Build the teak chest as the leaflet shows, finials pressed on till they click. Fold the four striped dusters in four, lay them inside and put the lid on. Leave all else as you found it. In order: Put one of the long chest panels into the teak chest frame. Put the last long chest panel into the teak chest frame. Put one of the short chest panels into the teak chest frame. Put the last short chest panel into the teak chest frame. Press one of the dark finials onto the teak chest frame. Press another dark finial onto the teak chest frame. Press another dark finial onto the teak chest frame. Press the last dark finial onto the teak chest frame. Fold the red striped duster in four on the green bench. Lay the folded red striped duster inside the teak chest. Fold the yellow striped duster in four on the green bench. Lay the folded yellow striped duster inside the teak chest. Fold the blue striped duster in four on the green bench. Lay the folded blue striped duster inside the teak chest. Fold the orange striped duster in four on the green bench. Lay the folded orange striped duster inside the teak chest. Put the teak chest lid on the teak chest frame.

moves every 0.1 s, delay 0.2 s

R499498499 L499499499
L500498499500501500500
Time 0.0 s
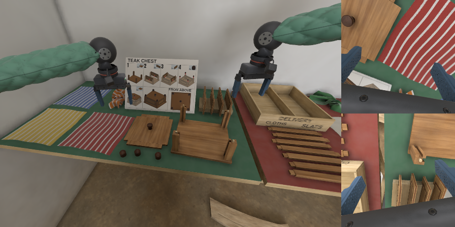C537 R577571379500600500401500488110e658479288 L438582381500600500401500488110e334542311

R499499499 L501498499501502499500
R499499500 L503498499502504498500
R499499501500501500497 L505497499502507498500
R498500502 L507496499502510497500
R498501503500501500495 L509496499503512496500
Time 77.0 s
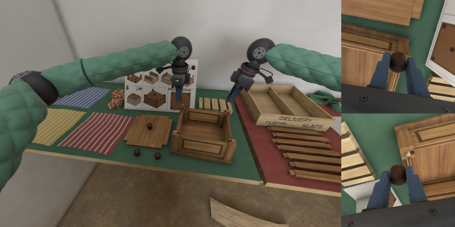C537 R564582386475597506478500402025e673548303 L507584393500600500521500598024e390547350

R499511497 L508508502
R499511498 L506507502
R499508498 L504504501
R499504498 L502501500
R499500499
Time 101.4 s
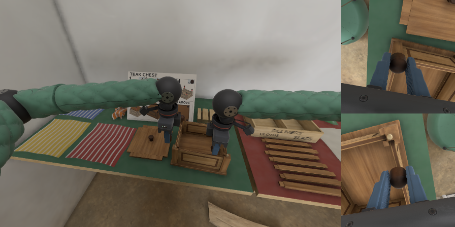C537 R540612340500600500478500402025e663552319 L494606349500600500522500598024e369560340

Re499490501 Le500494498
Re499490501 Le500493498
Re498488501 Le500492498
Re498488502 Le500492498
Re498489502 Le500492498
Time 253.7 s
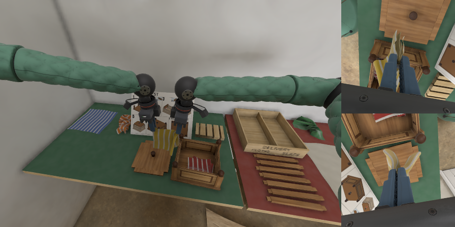C537 R510609363490599502481500402002e640551342 L482609368510599498520500598006e363515330

R543498491500501499500e535502468 L543498492500501499500
R542498491e533502467 L542498492
R542498491500501499500e534502464 L542499491
R541498491e531502463 L541499491500501500500
R538499492500501500500e527502465 L538499492
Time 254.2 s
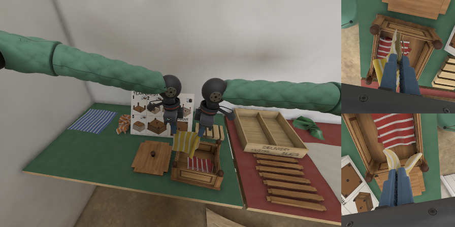C537 R534609359490599502479500402002e660551322 L506609364510599498521500598006e383513340

R529504493 L529504493
R518511494 L518510494
R507518496 L507517497
R502522497 L501523498e509515507
R500522497 L499523498
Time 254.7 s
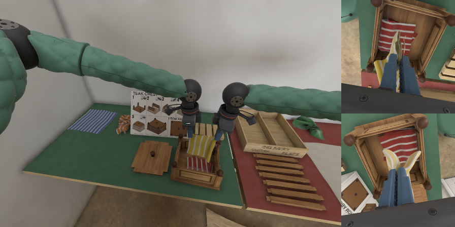C537 R547614356490599502479500402002e669553309 L519614362510599498522500598006e395516347

R500522496 L499522497
R500520497 L500520496
R499519496 L499519495
R498515493e498503503 L497516494
R496513490e498504503 L496513491
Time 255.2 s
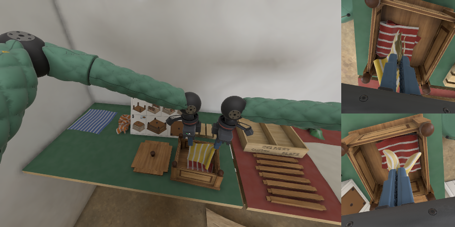C537 R547626355490599502479500402002e669557308 L520626360510599498522500598006e398523348

R495510489e498505503 L495510489
R496510488 L495510487
R497507490 L496508489
R497505491 L497506492e503505502
R498502495 L498502495
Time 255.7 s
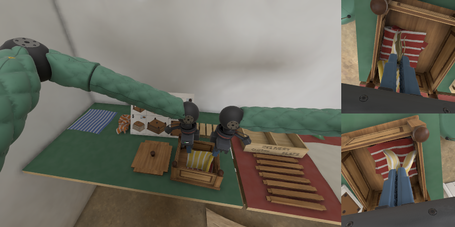C537 R546632350490599502479500402002e669559309 L518633355510599498522500598006e397526349

hold
hold
hold
hold
hold
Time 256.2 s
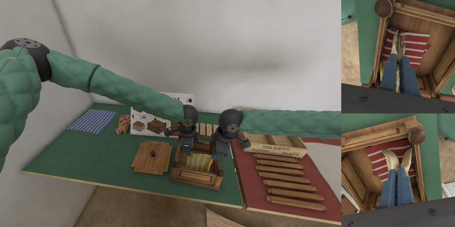C537 R545633349490599502479500402002e669560309 L518634354510599498522500598006e397525349

R498499498 L498499498
L497499498
hold
L499498499
hold
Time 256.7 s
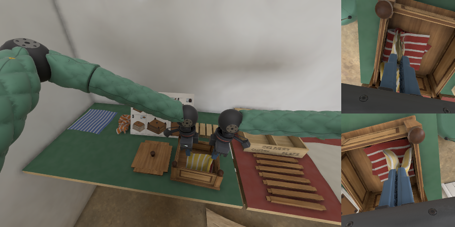C537 R545633349490599502479500402002e669560309 L517634354510599498522500598006e397525349

hold
hold
hold
hold
hold
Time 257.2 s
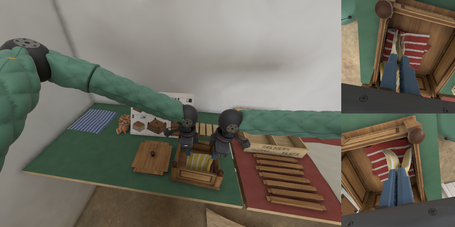C537 R545633349490599502479500402002e669560309 L517634354510599498522500598006e397525349

hold
hold
hold
R499502500499500500500 L499503500
R499507501498500500500 L498507501499500500500
R499510502498500500500 L498510502497500501500
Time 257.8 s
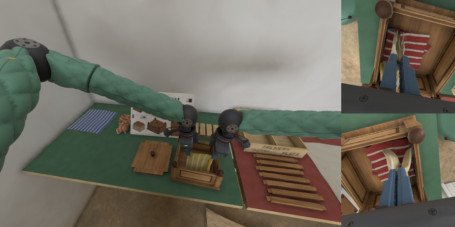C537 R545633349490599502479500402002e668560309 L517634354510599498522500598006e397526349

R499511504497500500500 L498511504497500501500
R499511506497500500500 L499512506497500501500
R499511507497500501500 L500511507497500501500
R500511508 L500511508498500500500
R501510507498500500500 L500510508498500500500e507514504
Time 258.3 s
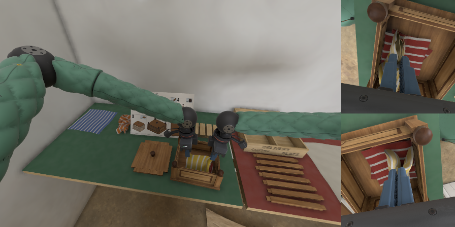C537 R545640352489599497479495402002e667562311 L517640357509599493522505597006e398532350

R500510508497500500500 L499510508497500501500e509513504
R500510508497500501500 L499510508
R500511508497500501500 L499511509498500500500
R500510508 L500510509497500501500
R501510509498500500500 L500510509497500501500
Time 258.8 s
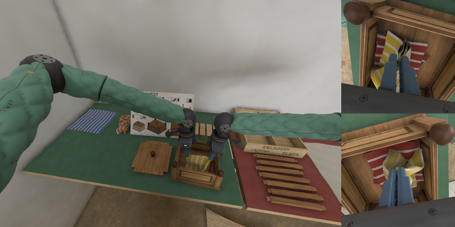C537 R545647357488599491479489403002e665565313 L518647362508599488522510597006e400538352

R501509510497500500500 L501510509498500500500
R501508510497501500500 L501509510498500500500
R501508510497500500500 L500508511497500501500
R501508511498500501500 L500507511
R501507511498500501500 L501507511498500501500e511512503
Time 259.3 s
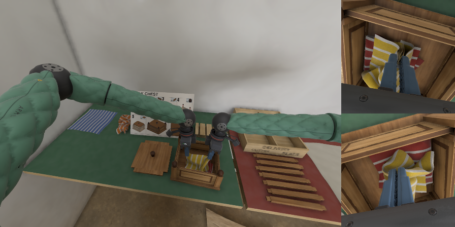C537 R546652362487598487479484404002e663567316 L518653367507598483522515596006e402544352

R501505511498500500500 L501506511498500501500e512511503
R502504511498500500500e493501509 L502504510
R501503509 L501503509499500500500
R501501507 L501500508
R500500503 L500500503
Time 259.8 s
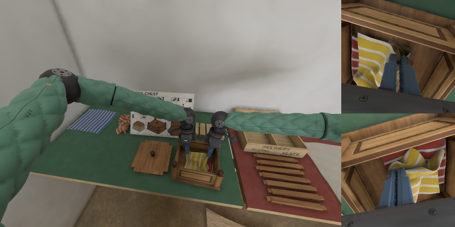C537 R547657369486597482479480404002e660568319 L519657374506598479521520596006e406548353

hold
R500498499
hold
R499499499499500500500
R499499499
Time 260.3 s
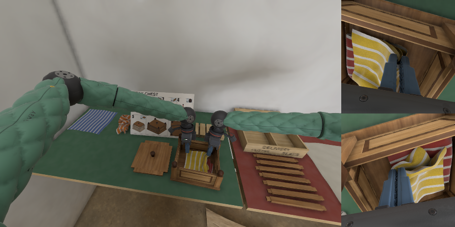C537 R548657370486597483479480404002e660568319 L520657376506597478521520596006e407549354

R499497498500500500500 L499497499
R499493496502500500500 L498493497501500500500
R499488493503500499500 L498488493503500499500
R498483491504500499500 L498483491504500499500
R497479490505500499500 L497480489505501499500
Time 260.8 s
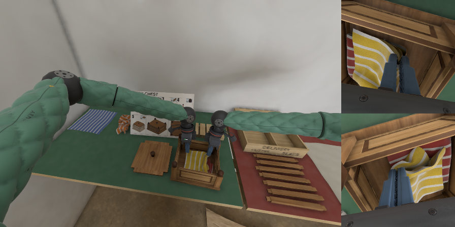C537 R547656369486598483479481404002e661567318 L520656375506598479521519596006e405547353

R497478489505500499500 L497479489505500499500e496485498
R498480489504500498500e503494498 L497479489505500499500
R498481488504500498500e503493498 L498480489504500499500
R497481487504500499500e503494497 L497481487504500499500
R497482485503500499500e503495497 L497483484504500499500
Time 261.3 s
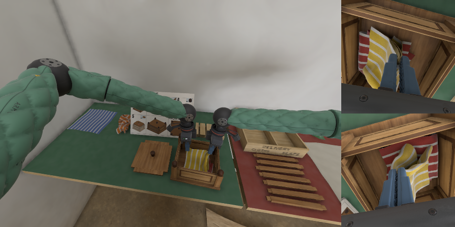C537 R547645365488599492478489403002e664563315 L519645370508599488522510597006e401536352

R497483484503500499500 L497483483503500500500
R498484483503500499500 L497484483503500500500
R498484483503500499500 L497484483503500499500
R497484483503500499500 L497484483503500499500
R496487483502500499500 L496487483502500500500
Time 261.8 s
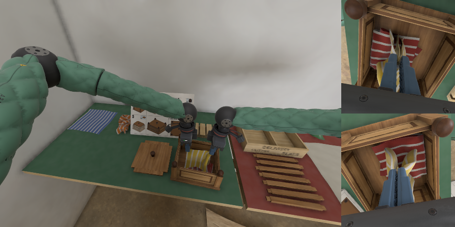C537 R546637357489599499478496402002e667561311 L518637362509599495522503598006e398528350

R497491483502500500500 L497491484502501500500
R497496484 L497495484
R497499484 L497499483
R497501484 L497502484e501502501
R497503485 L497503486e501502501
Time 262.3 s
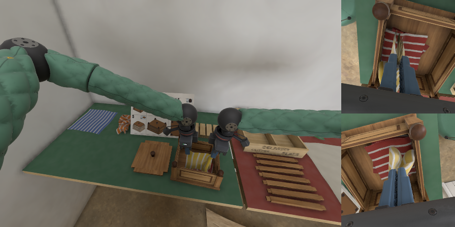C537 R544633349489599502478500402002e668560310 L516633354510599498522499597006e396525349

R498504488499500500500 L497504488499500500500
R498505493498500500500 L497506492
R498507496498500500500 L498507496498500501500
R499509497498500500500 L499509498497500501500
R500509498498500500500e498501503 L499509499
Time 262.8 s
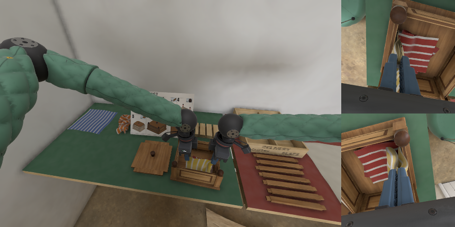C537 R543635343489599500478498402002e668562310 L515635348510599497522501597006e396526349

R500508499498500500500 L499508499498500500500
R499505499 L499505498
hold
R499499498500500500500
hold
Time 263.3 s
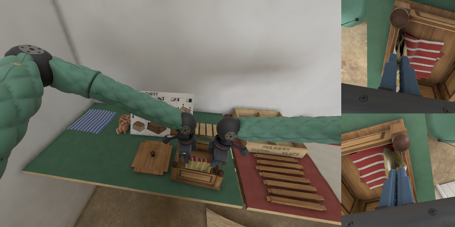C537 R543640343489599497478495403002e668562310 L515640348509599493522505597006e397530349

R500498499
hold
hold
R499499499
R499500501 L499500501
R500501504499500500500 L499501504499500501500
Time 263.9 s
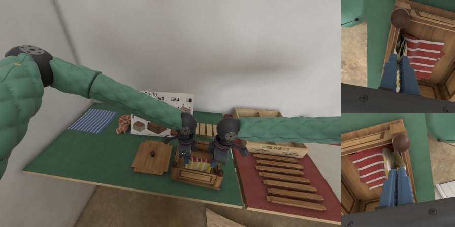C537 R543640343489599497478495402002e668562310 L515640348509599493522505597006e397530350

R501503508498500500500 L500503508498500501500
R501504511497500500500 L501504511497500500500
R501505512497500500500 L501506513497500500500e505510503
R501505513497500501500 L501506514497500501500e508511504
R501505513498500501500 L501505512498500501500e508514504
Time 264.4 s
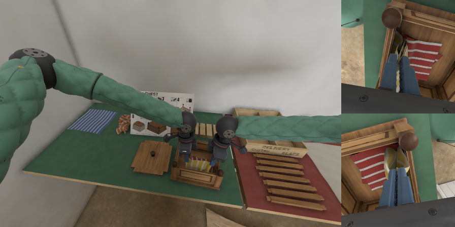C537 R544642347488599493478491403002e667563311 L516642353509599490522508597006e398533350

R501505512498500500500 L501505511498500501500e505513503
R501506512498500500500 L500506512498500501500e505513503
R501506512498500501500 L500506513498500500500e505513503
R501507512498500501500 L501507512498500500500
R501509511498500500500 L501509512498500501500
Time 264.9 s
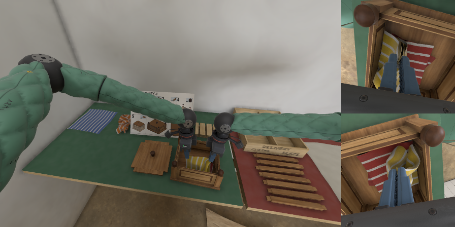C537 R545646354487599489479486403002e665564313 L517646360507599485522514597006e400537351

R501508511498500500500 L501508511
R501507511 L501507511499500500500
R501507511499500500500 L501507511499500500500
R502507512498500500500 L501507511499500500500
R502506511 L501507512499500500500
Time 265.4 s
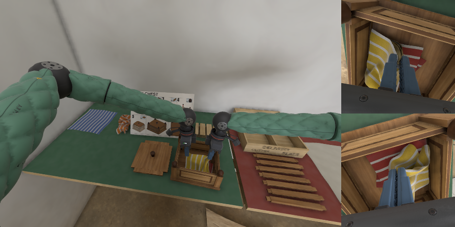C537 R546651360486598485479483404002e663566315 L518651366506598481522517596006e402542352

R501506510499500500500 L501506511499500500500
R502505511 L501505510499500501500
R502504511499500500500 L501504510e512509503
R502504510 L502503510500500500500e512510503
R501503508 L502503509e509510502
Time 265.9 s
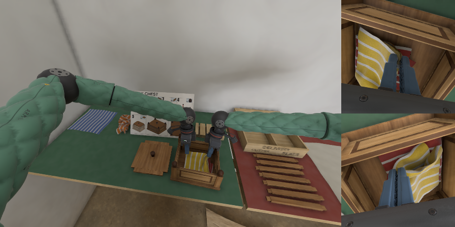C537 R547655368486597483479480404002e661568318 L519656373505598479522520596006e406548353

R501502505 L500502506499500500500e509509502
R500500502 Le505507501
hold
hold
hold
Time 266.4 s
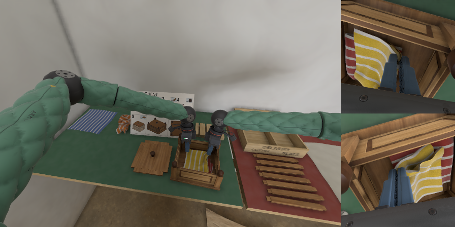C537 R548657371485597482479479404002e660569319 L520657377506597477522521595006e407549353

hold
R500498499500500500524 L500499499501500500520
hold
L499498499500500500500
hold
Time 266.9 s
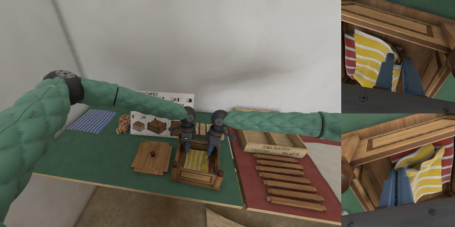C537 R548657371485597482479480404017e660568319 L520657377505597478521520596026e407549354

L499499499
hold
R499499499
hold
hold
hold
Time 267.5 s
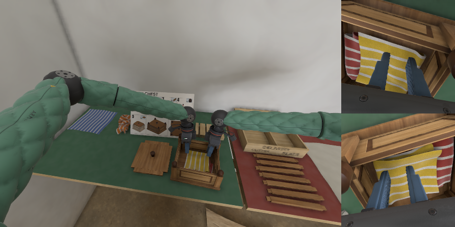C537 R548657371485597482479479404026e660569319 L520657377505597478521521595026e407549354

R500494499 L499494499
R500489500 L499489500501500500500
R501484501502500499500 L498484502502500499500
R502479500503500499500e500491501 L498479502503500499500
R501475498504500499500 L497474499504500499500
R500471495506500499500 L496471495506500499500e496483498
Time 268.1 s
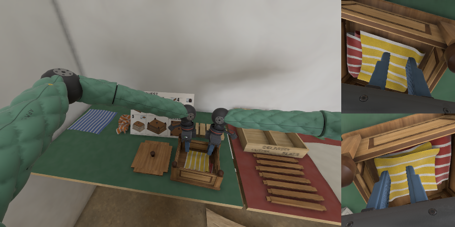C537 R548652372486598484479481404026e661566318 L519653378506598480522519596026e405545353

R500469490507500498500 L495469491507500498500e492477496
R500467488508500498500 L494467488508500498500
R499469488508500498500 L494469489508500498500
R499474490506500499500 L495475491506500499500
R499483493504500499500 L496482494504500499500
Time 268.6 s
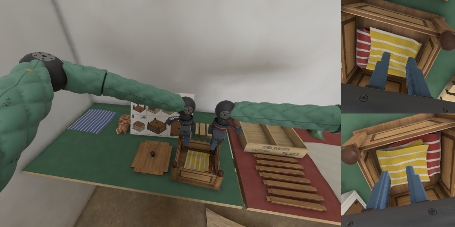C537 R549637368489599496479494402026e666560313 L517637374509599492522506597026e398530350

R499489496 L498489496
R499493498501500500500 L499494498501500500500
hold
hold
hold
